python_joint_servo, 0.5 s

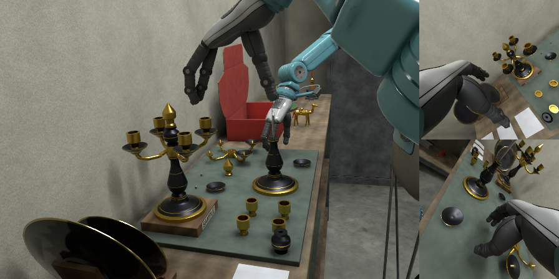R joints 87 61 -109 110 89 -30 -22, 432 -203 62, 1 0 -100, 42 91 0, 61, tips 15 8 124, 21 85 126, 4 85 125. L joints 61 67 -27 135 69 -100 52, 418 298 312, 0 0 -100, -100 0 0, 96, tips 15 12 123, 21 -106 124, 4 -106 125. Torso joints 318. Camera 268 810 408, 34 -89 -30, -94 -33 -8
right.servo_j([1.510, 1.056, -1.899, 1.920, 1.546, -0.526, -0.379])
right.gripper.move(0.061)
right.move_thumb(0.015, 0.008, 0.124)
right.move_index(0.021, 0.085, 0.126)
right.move_middle(0.004, 0.085, 0.125)
left.servo_j([1.066, 1.172, -0.468, 2.354, 1.203, -1.740, 0.904])
left.gripper.move(0.096)
left.move_thumb(0.015, 0.012, 0.123)
left.move_index(0.021, -0.106, 0.124)
left.move_middle(0.004, -0.106, 0.125)
torso.move(0.318)

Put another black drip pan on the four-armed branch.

right.servo_j([1.495, 1.055, -1.946, 2.066, 1.511, -0.541, -0.484])
right.gripper.move(0.062)
left.servo_j([1.064, 1.172, -0.470, 2.355, 1.200, -1.738, 0.904])
